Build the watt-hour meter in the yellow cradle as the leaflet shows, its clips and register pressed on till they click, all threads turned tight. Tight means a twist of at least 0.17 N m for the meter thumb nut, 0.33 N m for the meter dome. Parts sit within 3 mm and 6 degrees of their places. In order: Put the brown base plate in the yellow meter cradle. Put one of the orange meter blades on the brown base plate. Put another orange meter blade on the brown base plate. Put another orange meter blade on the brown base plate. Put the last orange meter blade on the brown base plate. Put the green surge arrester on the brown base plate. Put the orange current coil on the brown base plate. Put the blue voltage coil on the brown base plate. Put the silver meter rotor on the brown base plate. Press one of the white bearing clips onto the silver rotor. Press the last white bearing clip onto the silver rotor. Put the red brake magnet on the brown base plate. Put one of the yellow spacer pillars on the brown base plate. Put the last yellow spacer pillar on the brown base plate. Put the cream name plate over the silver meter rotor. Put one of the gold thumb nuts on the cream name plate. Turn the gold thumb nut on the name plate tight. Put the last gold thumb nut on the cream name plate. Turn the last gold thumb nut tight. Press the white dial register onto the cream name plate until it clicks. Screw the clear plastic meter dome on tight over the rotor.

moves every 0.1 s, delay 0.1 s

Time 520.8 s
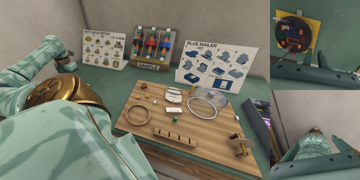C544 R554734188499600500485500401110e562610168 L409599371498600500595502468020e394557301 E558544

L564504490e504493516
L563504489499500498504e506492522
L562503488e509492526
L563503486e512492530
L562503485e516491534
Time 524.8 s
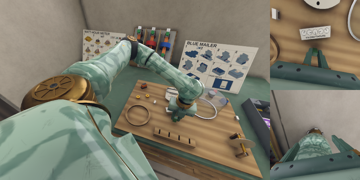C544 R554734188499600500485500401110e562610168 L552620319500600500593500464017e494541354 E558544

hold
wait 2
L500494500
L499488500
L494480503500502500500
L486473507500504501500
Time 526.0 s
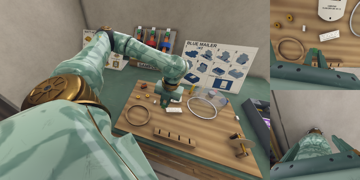C544 R554734188499600500485500401110e563610168 L533603330501600500586499449017e471534358 E558544

L442497530500514502500
L441499530500515501500
L440499529501515501500
L439499528501515501500
L440499527500515501500
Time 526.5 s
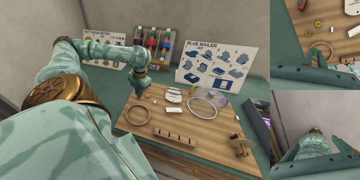C544 R554734188499600500485500401110e563610168 L501601346501600500568500427017e432540350 E558544

L440499526500514501500e451516459
L439498525501514501500e458518458
L438499524501515501500e465518458
L438499523500515502500e472517461
L438499522500514502500e479515465
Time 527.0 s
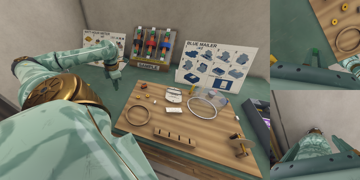C544 R554734188499600500485500401110e562610168 L468600360501600500545500411017e406550328 E558544

L437499522500514501500e484516468
L436498521501515501500e489517472
L436498520501515501500e493515478
L436499519501514501500e497513485
L436499518500514501500e500514490
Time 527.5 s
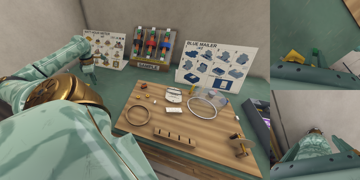C544 R554734188499600500485500401110e563610168 L438599371501600500522500402017e398559312 E558544

L436498516500515502500e502511496
L435499515501515502500e501504500
L435499515501514502500
L435498514501514502500
L435501513501514501500e507498517
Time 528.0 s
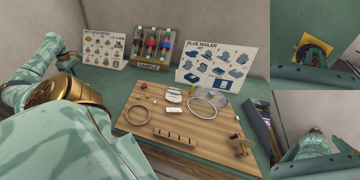C544 R554734188499600500485500401110e563610168 L399598381501600500492500400017e399563311 E558544

L437505512501514501500
L445511509501512502500
L458517507500510502500
L473517504500506502500
L487512502501503503500
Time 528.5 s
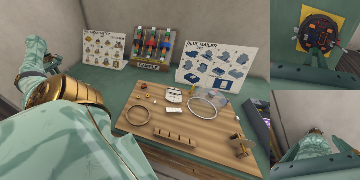C544 R554734188499600500485500401110e563610168 L371604386502600499470500405017e405560323 E558544

L495506500
hold
hold
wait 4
L500501500500500499500
L500503500
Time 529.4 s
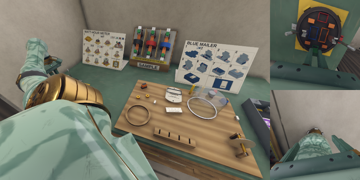C544 R554734188499600500485500401110e563610168 L369607386499600500468500405017e405561324 E558544

L500506500499500499500
L500509499
L500508499
L500504500
L500502500
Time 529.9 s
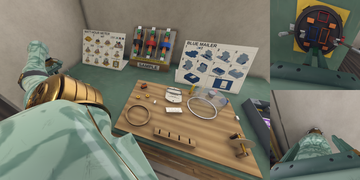C544 R554734188499600500485500401110e563610168 L369610386501600499468499405017e406561324 E558544

hold
L500499500500500499500
hold
hold
L500500499500500500510
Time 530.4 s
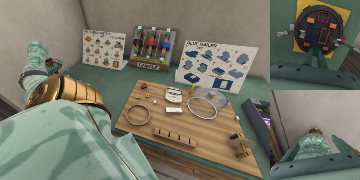C544 R554734188499600500485500401110e563610168 L369611386501600499468500405017e406561325 E558544

L500500499500500500509
hold
hold
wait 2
L500495500
L500488500
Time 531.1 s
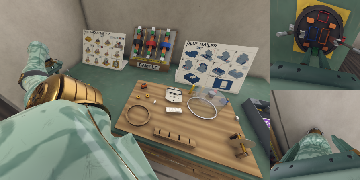C544 R554734188499600500485500401110e563610168 L369611386501600499468500405026e406561325 E558544

L504477500500501500500
L510468500500502500500
L521461499500503500500
L531460499500504500504
L543471500500506500500e487487484
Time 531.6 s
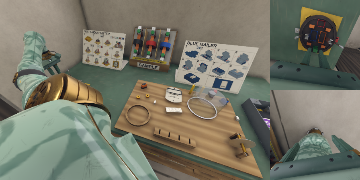C544 R554734188499600500485500401110e563610168 L374597386501600500466500406026e404559323 E558544

L554485500499508500504
L560497498499509499500
L563504499500509498503
L564507499500509499500e502503503
L564508500499510499504
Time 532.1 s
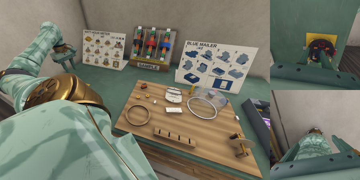C544 R554734188499600500485500401110e562610168 L403590386500600500452500412037e399555316 E558544

L565508500499510499500
L565508499500509499504e509499515
L565507499500509499500e513500520
L565507500500510499504e516496524
L565508500500510499500e519495526
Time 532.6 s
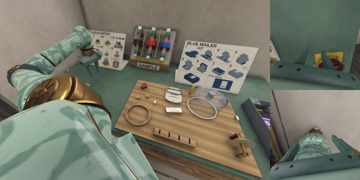C544 R554734188499600500485500401110e563610168 L439594386499600500437500422045e404554324 E558544

L565507500500509499504e522492528
L564507500500509499500e526488530
L564507499500509499503
L564506500500509499500
L564507500500510499500
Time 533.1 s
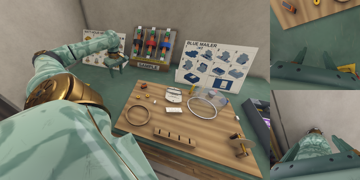C544 R554734188499600500485500401110e563610168 L474598385499600500424499435056e418548340 E558544

L564507500501510499500
L563507500501509499500
L556509499500508499500e547481520
L546511499500507499500
L529510501501504499500
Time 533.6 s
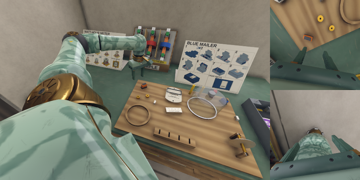C544 R554734188499600500485500401110e562610168 L507603385499600499414499449056e443536355 E558544

L514509501501502499500
L505505501
L501501500
hold
hold
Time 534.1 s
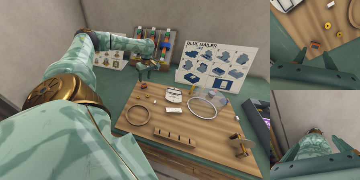C544 R554734188499600500485500401110e562610168 L516607385500600500412500453056e451535357 E558544

hold
L500503500
L500508499
L500514499
L500518500499501500500
L500520500
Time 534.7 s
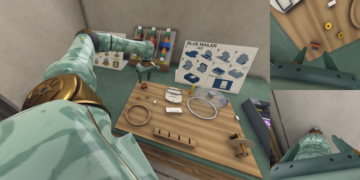C544 R554734188499600500485500401110e562610168 L516610385500600500412500453056e452536357 E558544

L500519499500501500500
L500514499
L500509500
hold
L500501499
